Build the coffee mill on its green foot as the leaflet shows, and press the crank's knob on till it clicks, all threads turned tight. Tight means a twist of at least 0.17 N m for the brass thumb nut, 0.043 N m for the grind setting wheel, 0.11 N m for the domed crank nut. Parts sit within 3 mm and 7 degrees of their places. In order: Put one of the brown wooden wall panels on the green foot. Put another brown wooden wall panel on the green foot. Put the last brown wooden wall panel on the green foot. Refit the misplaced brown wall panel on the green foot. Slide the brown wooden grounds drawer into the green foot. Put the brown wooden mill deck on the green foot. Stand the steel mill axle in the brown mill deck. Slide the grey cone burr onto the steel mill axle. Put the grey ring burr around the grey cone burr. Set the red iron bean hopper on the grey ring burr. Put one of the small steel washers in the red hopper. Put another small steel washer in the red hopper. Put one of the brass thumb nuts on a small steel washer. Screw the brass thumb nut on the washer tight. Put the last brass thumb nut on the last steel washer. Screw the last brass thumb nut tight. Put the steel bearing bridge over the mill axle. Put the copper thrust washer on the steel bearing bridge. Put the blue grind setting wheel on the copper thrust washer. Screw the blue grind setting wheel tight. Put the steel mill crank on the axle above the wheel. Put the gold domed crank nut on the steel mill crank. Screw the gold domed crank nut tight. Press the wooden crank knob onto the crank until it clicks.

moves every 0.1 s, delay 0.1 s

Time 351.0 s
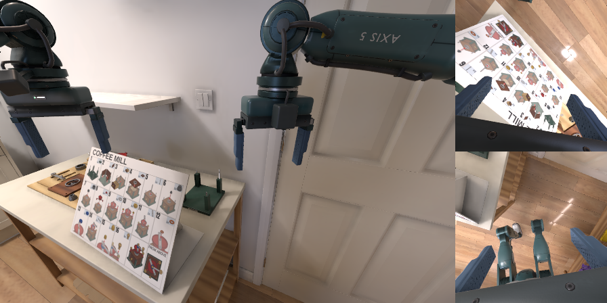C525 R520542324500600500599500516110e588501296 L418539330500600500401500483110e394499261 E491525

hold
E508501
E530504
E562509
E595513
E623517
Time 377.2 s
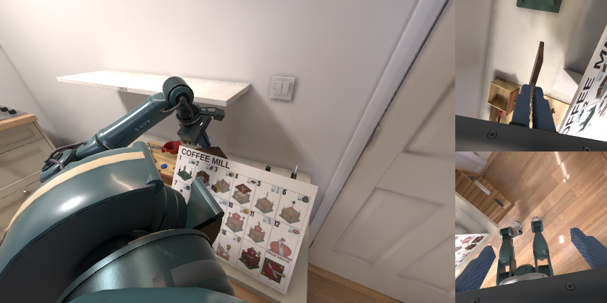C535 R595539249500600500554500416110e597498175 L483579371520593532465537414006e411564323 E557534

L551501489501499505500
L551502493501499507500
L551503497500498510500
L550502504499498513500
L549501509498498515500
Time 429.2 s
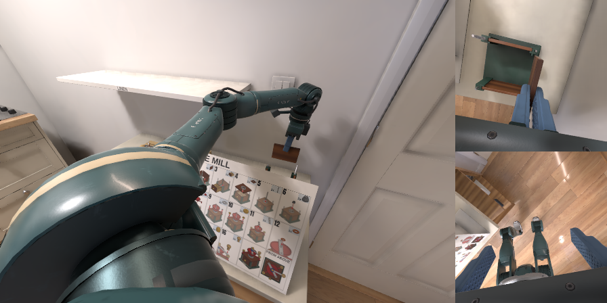C535 R595538249500600501554500416110e597498175 L556593389488599505539501592006e495540354 E557534

L499523500
L500524500501500500500
L500522500
L501517500
L500512500
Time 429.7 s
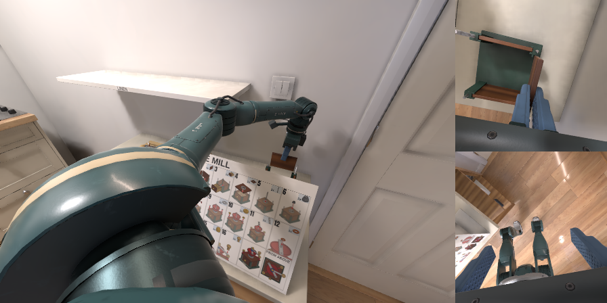C535 R595538249500600501554500416110e597498175 L556604389488599505539500592006e494545355 E557534

L500508500
L500507500
L500506500
L500504500
hold
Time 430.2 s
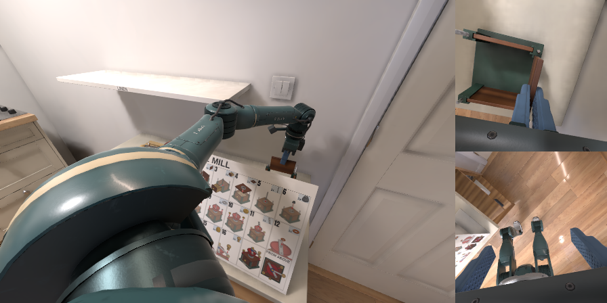C535 R595538249500600501554500416110e597498175 L556609389488599505539500592006e494547355 E557534

hold
hold
L500509500
L500519500
L500526500
L500528501
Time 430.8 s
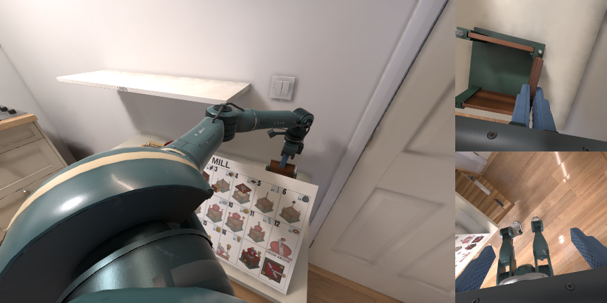C535 R595538249500600501554500416110e597498175 L556614389488599505539500592006e495549354 E557534

L500525500
L501520500
L501512500
L500506500500500500512
L500503500
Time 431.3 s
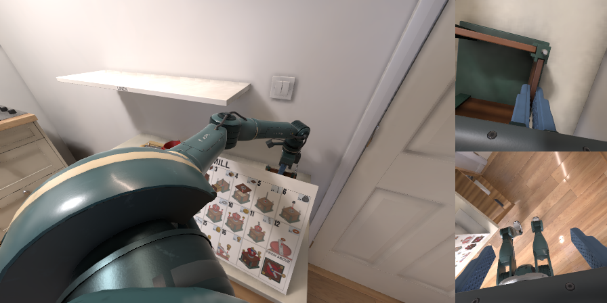C535 R595538249500600501554500416110e597498175 L556624389488599505539500592007e497554353 E557534

hold
hold
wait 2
L500490501
L500480500
L500480498502503500500
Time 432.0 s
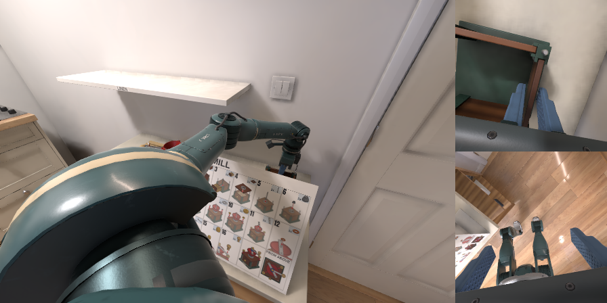C535 R595538249500600500554500416110e597498174 L556624389488599505539500592018e497554353 E557534

L502487495503508501507
L503491491506515504500
L504492488509522505500
L503492487510526506500
L501492487509527506500e493489502
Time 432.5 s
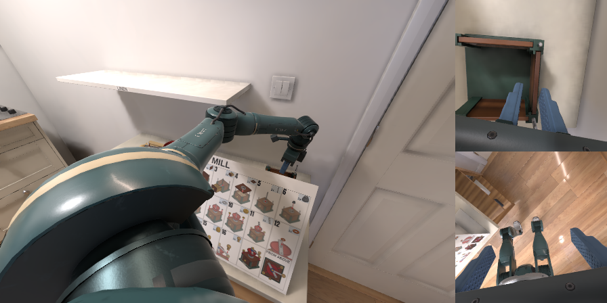C535 R595538249500600500554500416110e597498175 L557616386486598517558494582025e494549355 E557534

L499493488509527506500
L495494489508527506500
L488495492507527505500
L481495494506528504500
L471497497503528504500
